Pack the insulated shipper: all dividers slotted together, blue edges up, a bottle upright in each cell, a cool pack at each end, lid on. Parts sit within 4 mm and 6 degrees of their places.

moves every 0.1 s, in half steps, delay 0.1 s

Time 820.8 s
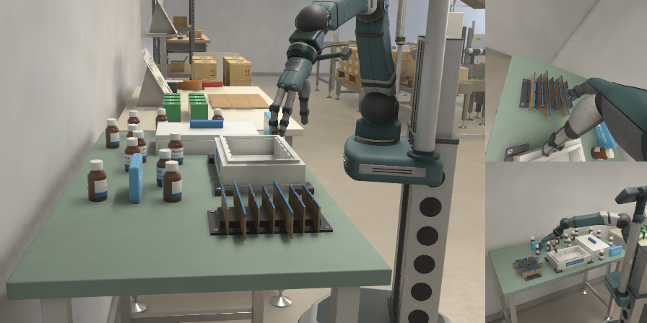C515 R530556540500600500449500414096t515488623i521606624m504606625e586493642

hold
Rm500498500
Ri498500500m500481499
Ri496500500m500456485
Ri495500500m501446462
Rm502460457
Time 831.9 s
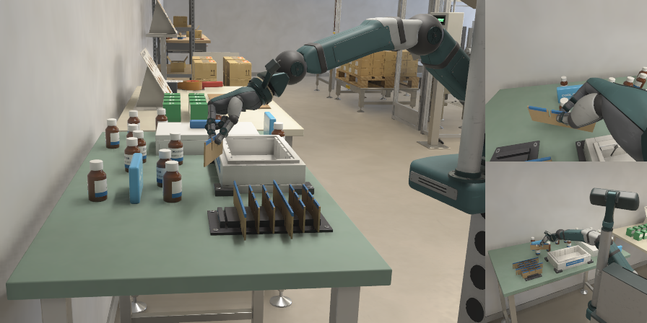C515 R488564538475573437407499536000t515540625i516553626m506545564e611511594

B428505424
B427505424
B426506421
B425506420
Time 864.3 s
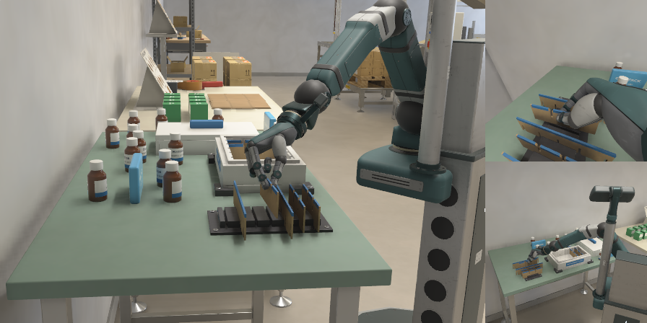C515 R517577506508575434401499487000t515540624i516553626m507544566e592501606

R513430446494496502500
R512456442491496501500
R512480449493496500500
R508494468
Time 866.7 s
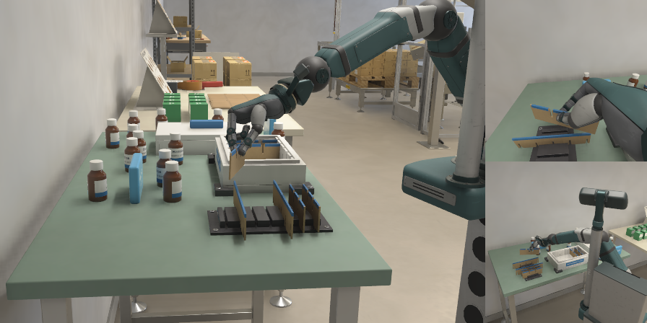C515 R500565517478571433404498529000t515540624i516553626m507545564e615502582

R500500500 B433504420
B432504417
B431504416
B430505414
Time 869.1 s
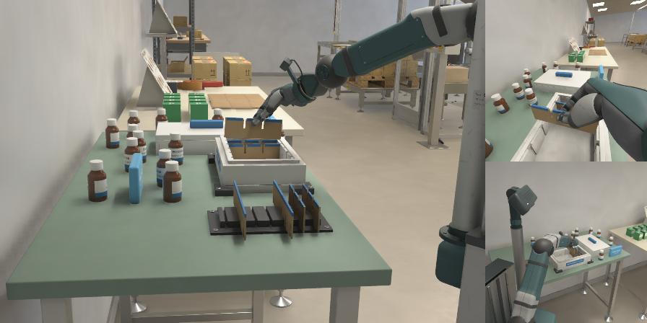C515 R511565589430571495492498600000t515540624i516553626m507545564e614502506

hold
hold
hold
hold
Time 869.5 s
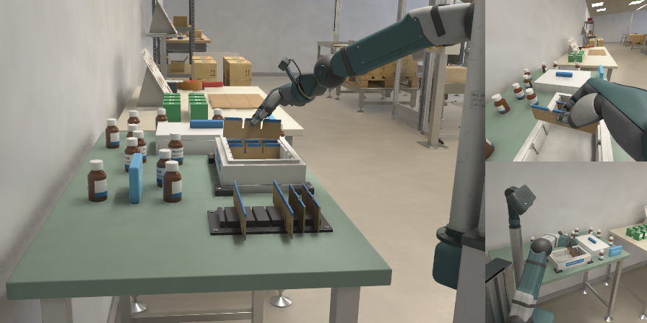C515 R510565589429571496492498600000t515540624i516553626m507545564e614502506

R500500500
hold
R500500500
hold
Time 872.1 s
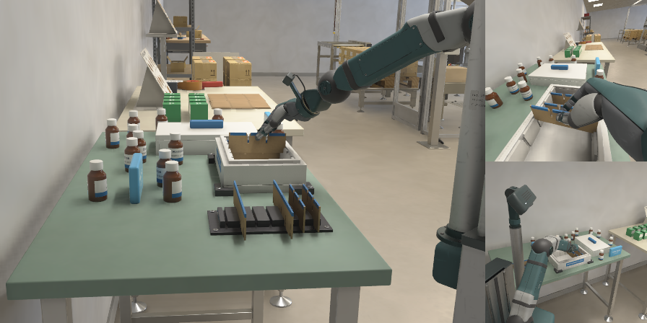C515 R513574589429570495495501600000t516540624i516553626m507545564e613503507

R499540498500500500500
R496538498
R497526499
R500514500t500506498i501494498
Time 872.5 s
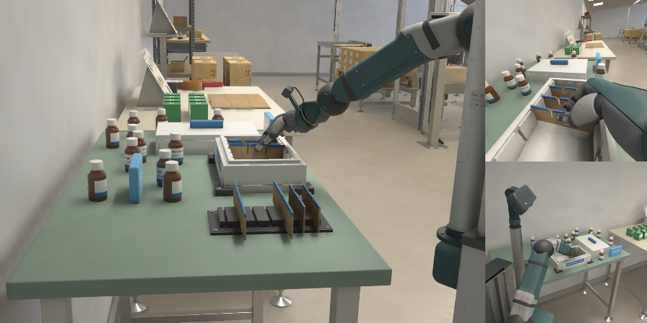C515 R513582588429570495495502600000t516540624i516553626m507545564e611506509

Rt500502499i500498499
Rt500499500i500501500
Rt500497500i500503500
Rt500495500i499505500
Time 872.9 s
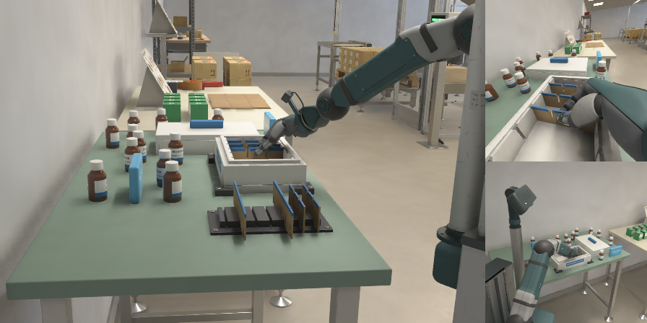C515 R513583588429570495495501600000t515539624i516554626m507545564e611506509

Rt500493500i499506500m500500502
R500500500t500496500m500497504
Ri500502500m500497505
Rm500499504
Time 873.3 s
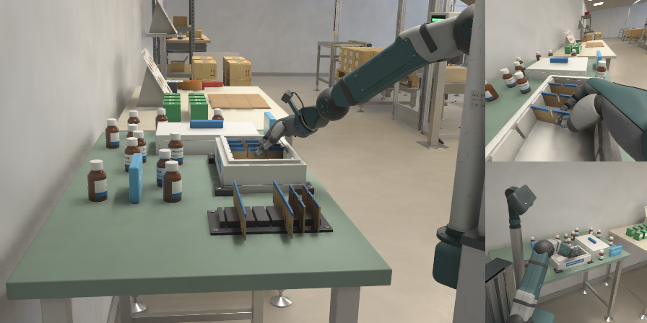C515 R513584589429570495495502600004t515533624i515560626m507543568e611506509

hold
Rm500500502
Rm499500502
Rm499500502
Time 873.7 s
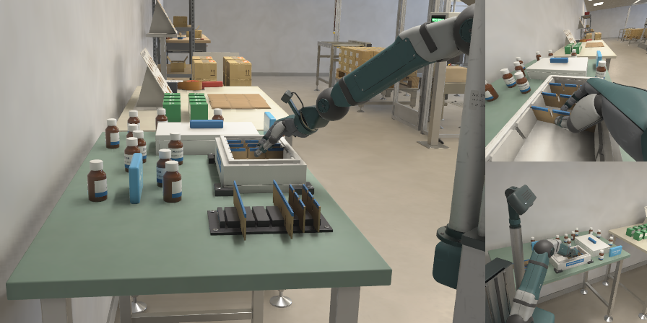C515 R513584589429570495495502600004t515533624i516560626m507542571e611506509

Rm500501502
Rm500501502
R500498500m500501503
R503476498m500501503
R509452492501498497500m500501502
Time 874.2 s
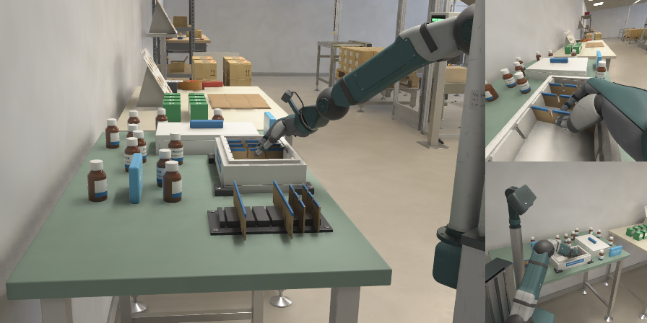C515 R513583589429571495495502600004t515533624i516560626m506543574e611506509

R537450473502494489500
R569466455505488478500m500500499
R585480444504486473500
R586488441504486473500
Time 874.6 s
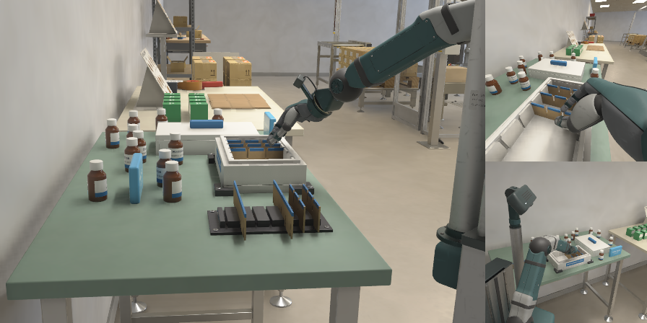C515 R526574580439579493488500599004t515533624i516560626m506544575e621496500

R574496449504486476500
R557498460502488482500
R531500477
R511500491499498496500
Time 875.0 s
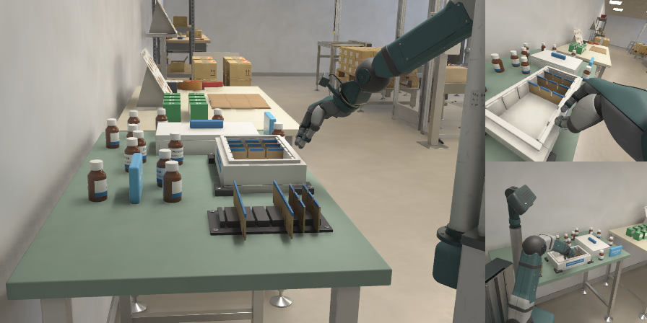C515 R539574572450586491481499598004t515533624i516560626m506544574e629490493

hold
hold
hold
B503500503
B507500509
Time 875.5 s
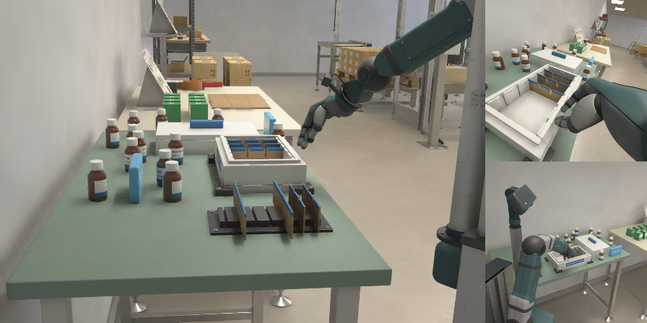C515 R539574572451586490480500598004t515533624i516560626m506544574e629490493

B513500515
B518500520
R500500500 B524500524
B529500530
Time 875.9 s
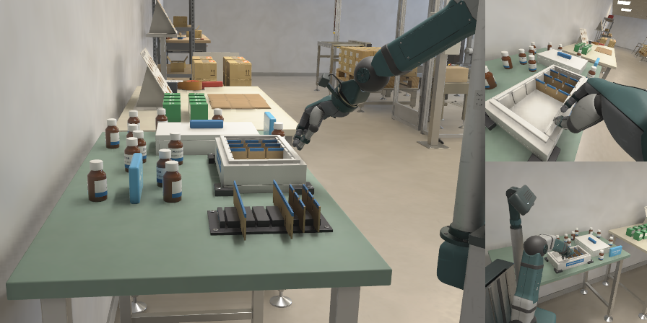C515 R536574569452587487475500597004t515533624i516560626m506544574e631490496

B534500536
R500500500 B538501542
R499500498 B542501549
B546501555
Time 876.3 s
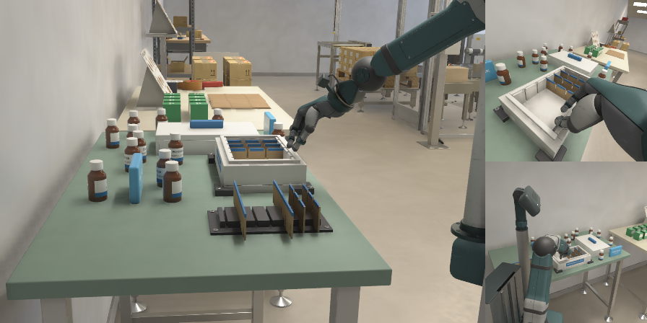C515 R532574565453587481462500593004t515533624i516560626m506544574e635490505

B550502561
B553502567
B556502570
B558503575
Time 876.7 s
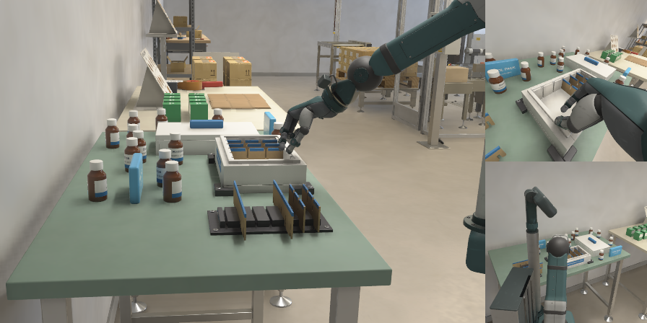C515 R528574559458586473446500584004t515533624i516560626m506544574e641490519

R499500498 B560503581
B562504582
R499500498500500500500 B564504584
R500500500 B564504585
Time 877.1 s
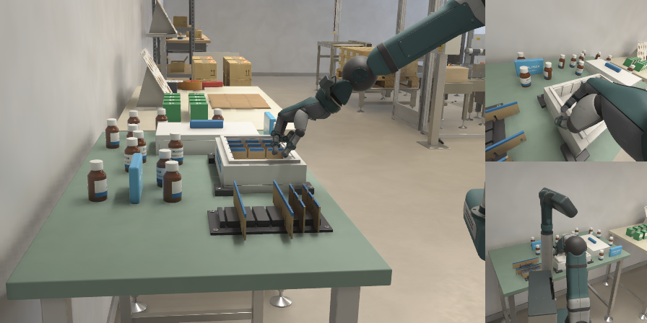C515 R524574549465586464428500569004t515533624i516560626m506544574e643490537

B564505586
B564505586
B564505583
B562505581
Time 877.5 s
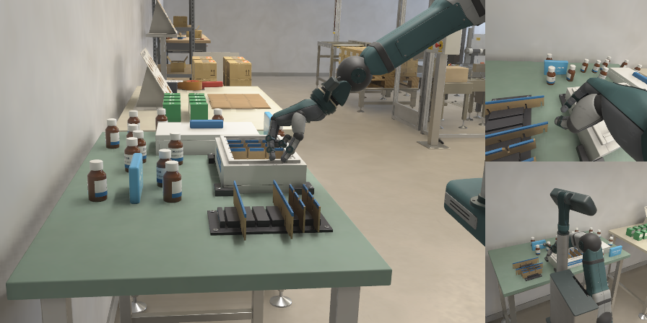C515 R523574537476586456412500548004t515533624i516560626m506544574e641490557

B560505579
B558504576
B556504572
B553504568
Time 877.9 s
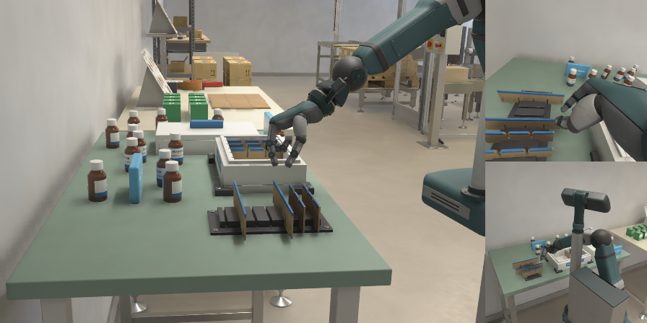C515 R524574526488586451403500523004t515533624i516560626m506544574e632490577

B549504564
R500500500 B545503558
R500500500 B541503552
B537502547
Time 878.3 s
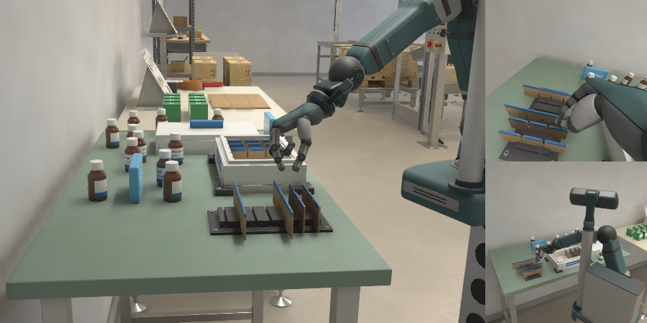C515 R527574519497586450400500506004t515533624i516560626m506544574e626490586

B532502540
R500500500 B527502533
B522501526
B516501518
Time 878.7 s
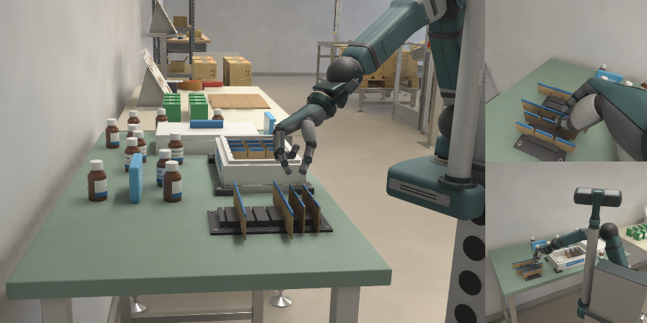C515 R530574513504586450400500492004t515533624i516560626m506544574e618490595

R501498502 B511501513
R501498502 B505501507
hold
hold
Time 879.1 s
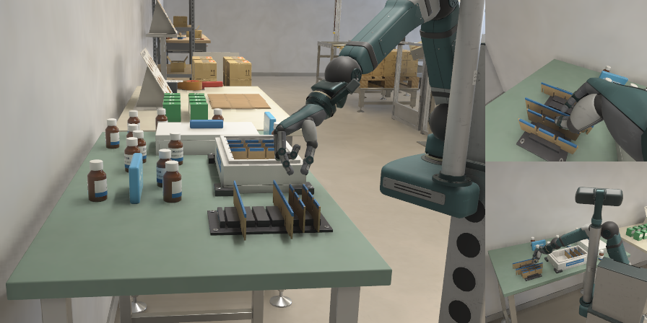C515 R530574514505586450401500489004t515533624i516560626m506544574e616490597

hold
hold
R500500500
hold
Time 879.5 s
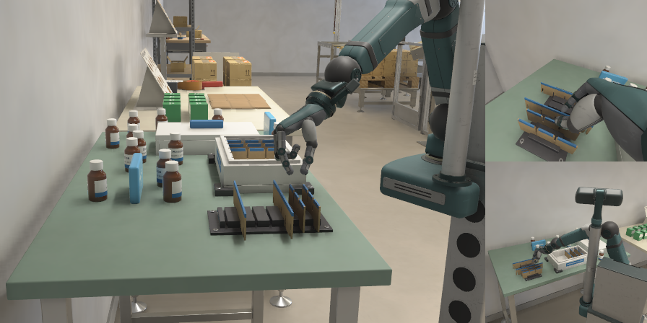C515 R530574513505587450401500489004t515533624i516560626m506544574e616490597

hold
hold
B500500500
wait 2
R500522486
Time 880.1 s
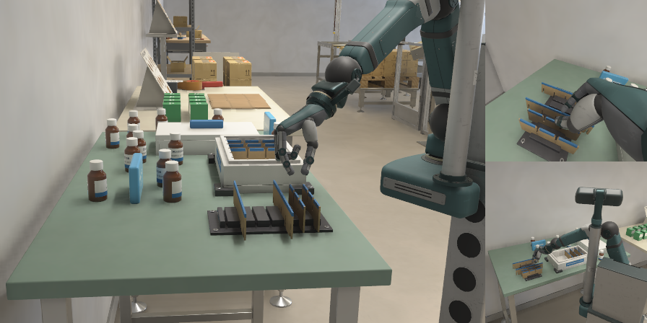C515 R530574513506587450401500489004t515533624i516560626m506544574e616490596

R500546471497498499500
R498556475
R501550490t500505500i501494500
R502534499
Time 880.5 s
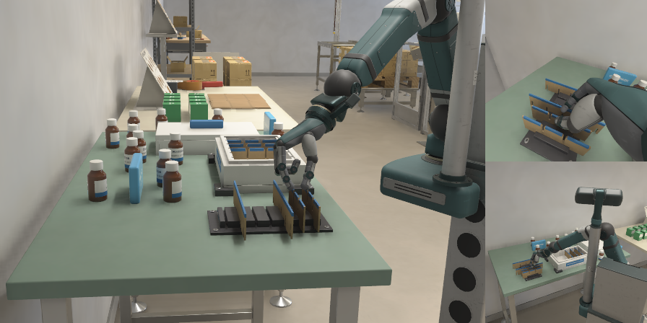C515 R530582509506586449401500488004t515533624i516560626m506544574e612493592

R500518500t500505500i501494500
Rt499505500i500494499
R501500502t500505500
Rt500502499i500497499
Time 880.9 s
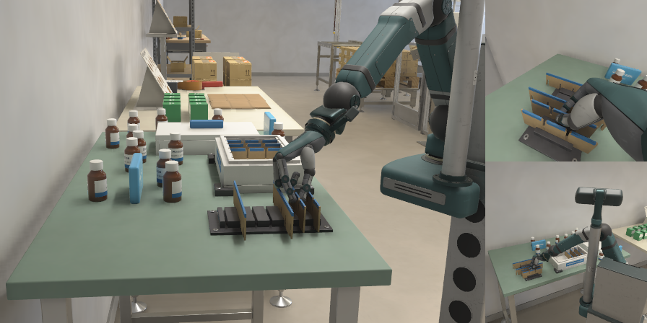C515 R530586509506586449401500488000t515538625i516554626m506544574e611494590

Rt501505498i501494498m500500498
Rt500506497i501492497m500500497
Rt500507498m500500497
R500498500i501493498m500500497
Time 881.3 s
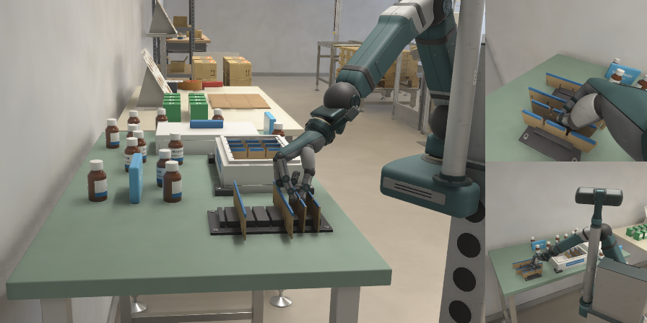C515 R530586509506586449401500488000t515539624i516552625m506544572e611494590

R500484500t501507498m500500497
R500468500m500500497
R498446497
R492432491m500500497
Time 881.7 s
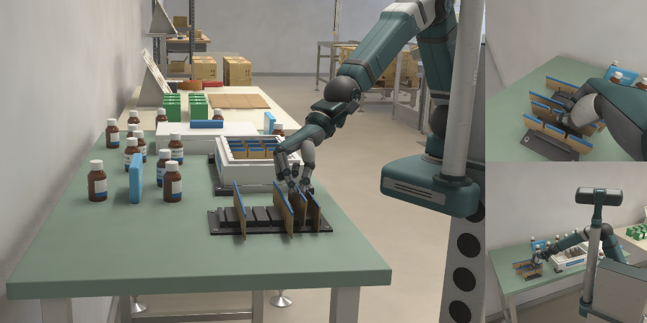C515 R530582509506586449401500488000t515539624i516553626m506544568e612493592

R478430474498500501500
R462438456497500502500
R449454440497500502500m500501498
R443468435496500501500
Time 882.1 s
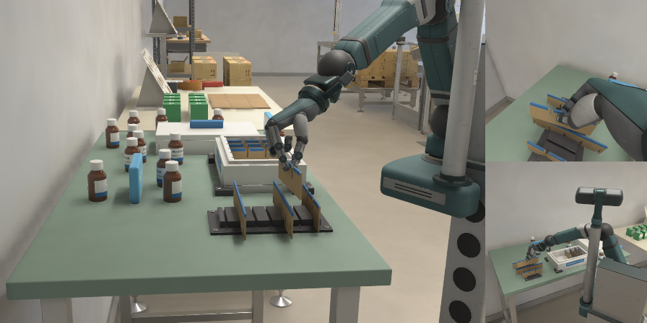C515 R523567500506585448401499488000t515539624i516553626m506544566e610495589

R441482431494500502500
R442492433492500503500
R451498444
R465500461
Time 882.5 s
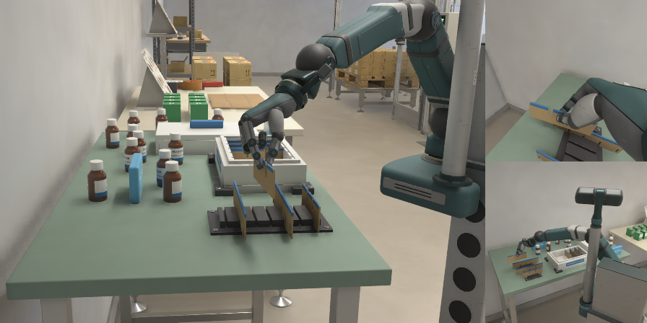C515 R512564487505584445401498488000t515539624i516553626m506545564e602503582

R481500479497500502500
hold
hold
hold
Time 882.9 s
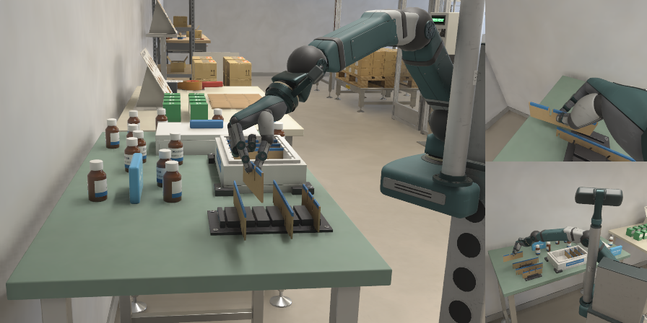C515 R508564483504583444401497488000t515539624i516553626m506545564e598508578

hold
B497500497
B492500491
B486500485
B481500479
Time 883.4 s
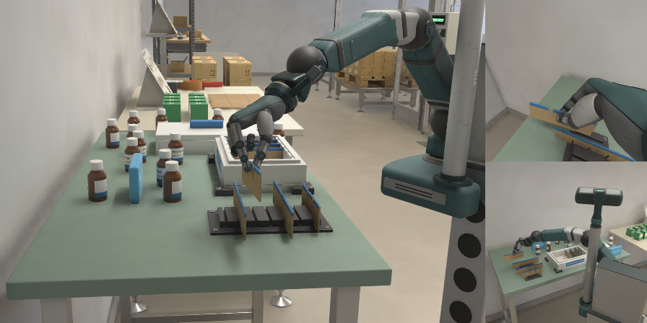C515 R507564484503583444401497490000t515539624i516553626m506545564e599508577

R499500503 B476501473
B470501467
B464501463
R501498497500500500500 B460501457
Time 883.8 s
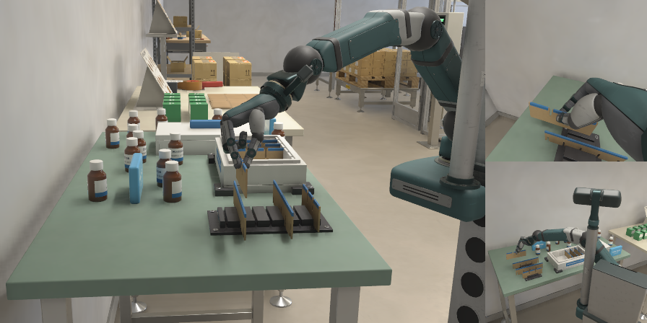C515 R503564490498583444400497498000t515539624i516553626m506545564e602508574

R500498500 B455502450
R499500503 B451502443
B447503438
R500500500 B443503433
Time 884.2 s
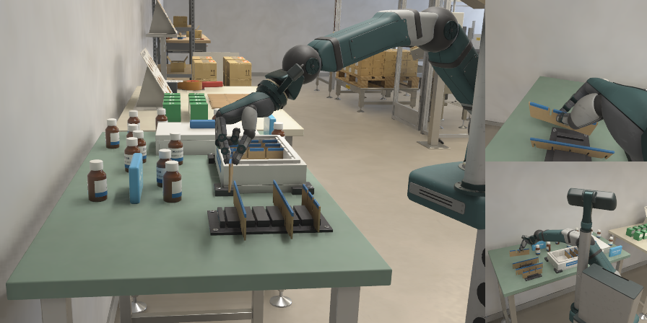C515 R497564498489583445401497515000t515539624i516553626m506545564e611508563

B440504430
R500500500 B437504427
B434505424
B431505421
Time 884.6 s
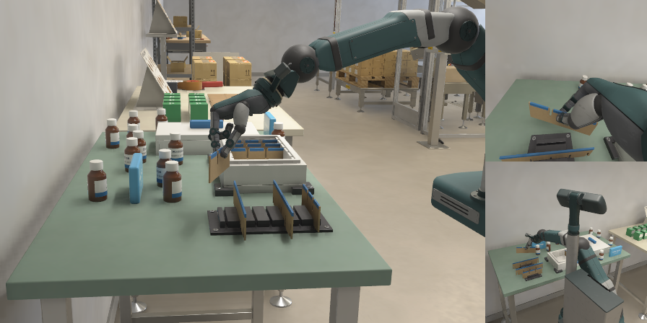C515 R493564510479583448406497534000t515539624i516553626m506545564e615508554

B429505418
R500500500 B428506417
B428506415
B427506417
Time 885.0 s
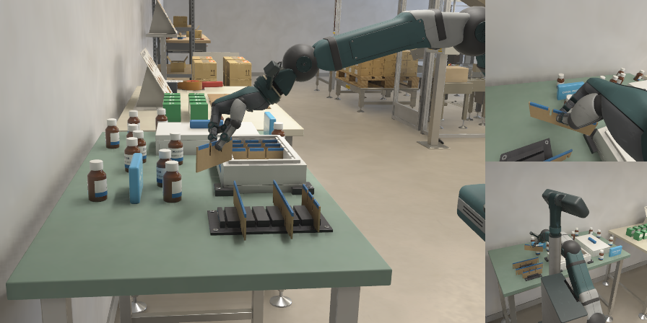C515 R490564529465583456419497559000t515539624i516553626m506545564e621508535

B427506416
B427506416
B428506417
B429506419
